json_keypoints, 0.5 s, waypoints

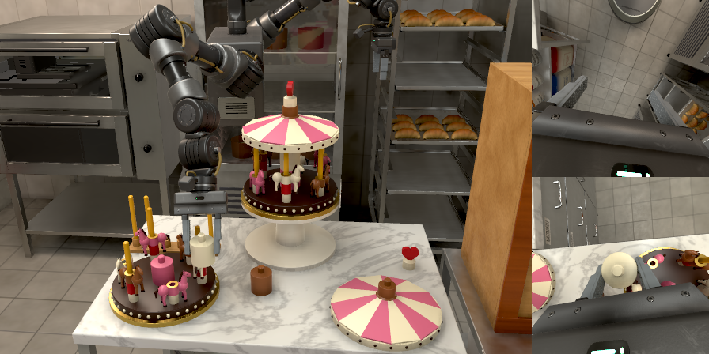R -2 -830 171, 2 -50 -86, -100 -2 -1, 51. L 527 -26 362, 0 0 -100, 0 100 0, 110. Base. Camera 137 -1786 755, 0 92 -40, 100 -1 -2
{"right": {"points": [-4.6, -770.1, 274.7, 33.1, -829.5, 171.1, -38.0, -831.2, 170.6]}, "left": {"points": [527.0, -25.8, 482.4, 527.0, 39.4, 362.5, 527.0, -90.6, 362.4]}, "base": [0.0, 0.0, 0.000]}

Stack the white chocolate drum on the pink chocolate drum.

{"right": {"points": [-50.7, -718.9, 301.8, -55.0, -788.3, 198.4, -111.5, -751.6, 198.1]}, "left": {"points": [527.2, -25.5, 482.4, 527.2, 39.6, 362.4, 527.2, -90.4, 362.3]}, "base": [0.1, 0.0, 0.000]}
